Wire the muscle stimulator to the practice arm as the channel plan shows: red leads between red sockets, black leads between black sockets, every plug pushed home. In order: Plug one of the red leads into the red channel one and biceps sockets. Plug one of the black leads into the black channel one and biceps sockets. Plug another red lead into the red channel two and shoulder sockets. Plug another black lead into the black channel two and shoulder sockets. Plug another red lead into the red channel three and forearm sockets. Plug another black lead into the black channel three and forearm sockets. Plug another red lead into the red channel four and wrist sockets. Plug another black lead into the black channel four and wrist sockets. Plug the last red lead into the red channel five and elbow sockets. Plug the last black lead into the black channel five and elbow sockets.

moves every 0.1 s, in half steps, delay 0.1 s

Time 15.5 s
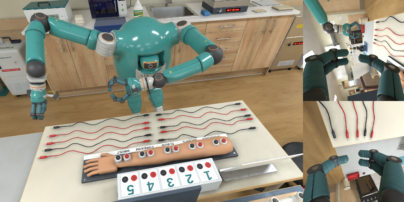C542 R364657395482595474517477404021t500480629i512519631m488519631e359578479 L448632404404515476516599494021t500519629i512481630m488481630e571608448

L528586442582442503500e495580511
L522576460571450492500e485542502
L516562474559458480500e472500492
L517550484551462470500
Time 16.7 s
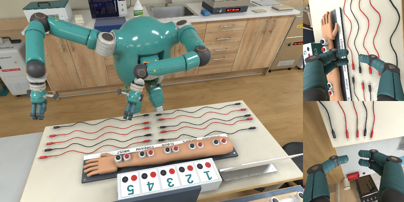C542 R364657395482595474517477404021t500480629i512519631m488519631e359577479 L468663398474588460499541591021t500519629i512481630m488481630e555607444

L540494538520476468500
L538490537517478468500
L535488535515482472500
L532486531513484475500
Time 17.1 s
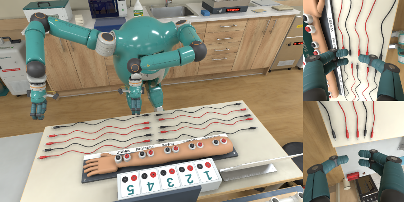C542 R364657395482595474517477404021t500480629i512519631m488519631e359577479 L477662407501596471491529595021t500519629i512481630m488481630e549601444

L530486528509486477500
L525486525508488479500
L520486521508490484500
L516488517506492487500
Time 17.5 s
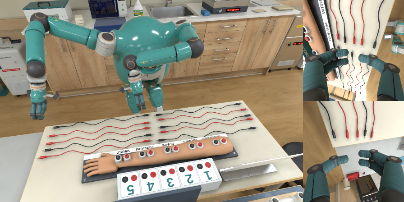C542 R364657395482595474517477404021t500480629i512519631m488519631e359577479 L484659413519596479485524596021t500519629i512481630m488481630e545596444

L512492515504494490500
L508494510502496492500
hold
hold
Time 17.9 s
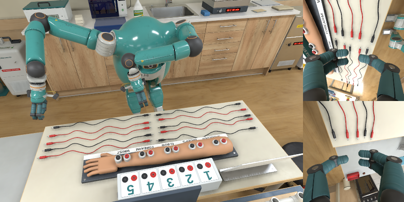C542 R364657395482595474517477404021t500480629i512519631m488519631e359577479 L486657416526595482483522596021t500519629i512481630m488481630e543594444

hold
R500510500 L500510500
R500526500 L500526500
R500548500 L500548500
R500564500 L500564500
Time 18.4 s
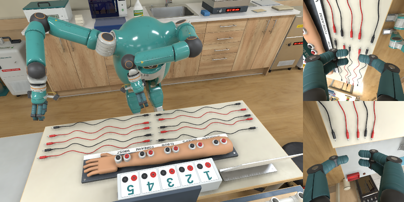C542 R364660395482595474517477404021t500480629i512519631m488519631e359577478 L486660416526595483483522596021t500519629i512481630m488481630e543596444

R500572500e498514468 L500574500
R502570501 L500570500
R502554501 L500554500
R499534502 L500534500
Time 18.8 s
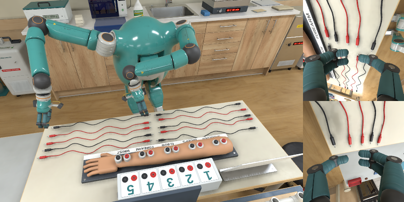C542 R364674395482595474517478404021t500480629i512519631m488519631e359580471 L486674416526595483483522596021t500519629i512481630m488481630e542604443

R499516502 L500516500
hold
hold
hold
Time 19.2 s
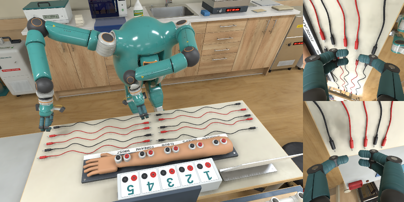C542 R364679395482595474517477404021t500480629i512519631m488519631e359580469 L486679416526595482483522596021t500519629i512481630m488481630e542607443

R502510497 L500512500
R506524494 L501524498
R508542491 L500540496
R508552491 L499550495
R509548494 L499548497
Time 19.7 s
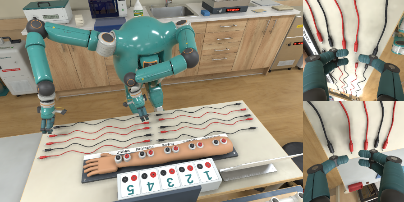C542 R365684394482595474517477404021t500480629i512519631m488519631e359581465 L487684415526595483483522596021t500519629i512481630m488481630e541610443

R505538499 L498536499e493516500
R503524502 L497524501e495506501
R503516502 L499514502
L500506500
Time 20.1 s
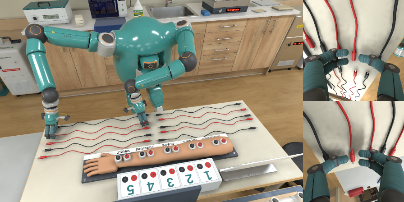C542 R366693393481595474517478404021t500480629i512519631m488519631e360584459 L486692415526595483483522596021t500519629i512481630m488481630e540615443

hold
hold
hold
R498500499 L500500500
R498504499 L501504498
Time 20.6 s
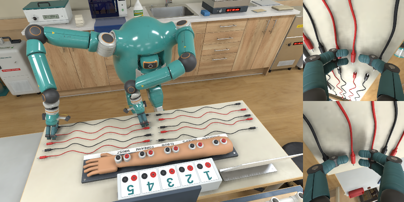C542 R367693393482595474517477404021t500480629i512519631m488519631e360584458 L486693415526595482483522596021t500519629i512481630m488481630e540615444

Rt500505500i500495500m500495500 L501506498t500494500i500505500m500505500
hold
Rt500505500i500495500m500495500 Li500505500m500505500
Rt500503500i500495500m500495500 Lt500497500i500505500m500505500
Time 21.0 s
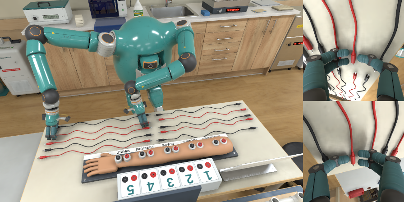C542 R366694393482595474517477404015t500484629i512516631m488516631e360584457 L486694415526595482483522596014t500516629i512484631m488484631e540616444

R500502500t500503500i500495500m500495500 Lt500498500i500505500m500505500
Rt500503500i500495500m500495500 Lt500497500i500505500m500505500
Rt500503500i500495500m500495500 Lt500497500i500505500m500505500
Rt500501500i500495500m500498500 Lt500501500i500505500m500500499
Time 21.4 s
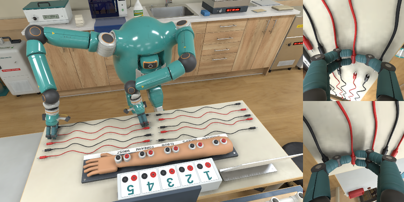C542 R366694393482595474517477404006t500487629i512510631m488510631e360585457 L486694415526595482483522596006t500513629i512490631m488489631e540616444

Rt500500499i500500499m500499499 L502504501t500500499i500501500m500501499
R498504499t500506496i500496497m500495496 L503508499t500494496i500504497m500505497
R498506499t500511492i500492494m500490494 Lt500488492i500507494m500509495
Rt500515490i500488493m500487492 Lt500484490i500512493m500514493
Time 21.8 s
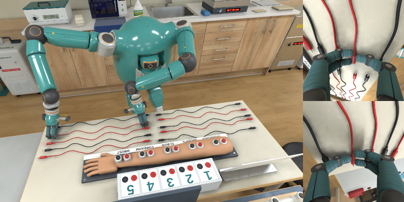C542 R366694393482595474517477404004t500487629i512508630m488510631e360585457 L486694415526595482483522596005t500513629i512492630m488490631e540616444

R498506499 L501506498m500514492
Rt500515490m500486492 L501508498
hold
R499508497 L504508498500502500500
hold
